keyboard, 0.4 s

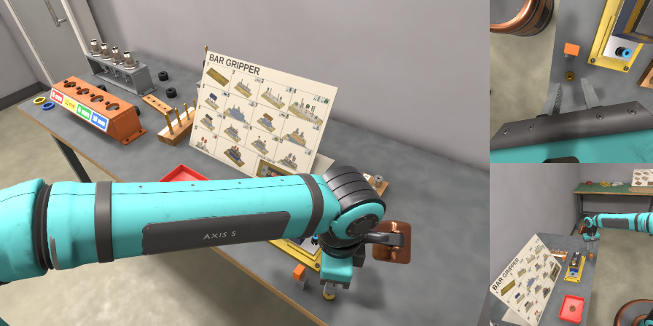R 113 594 303, 0 100 0, 22 0 98, 36. Camera 666, -6 68 73, 100 9 0

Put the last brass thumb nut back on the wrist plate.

> d1 f17 s2
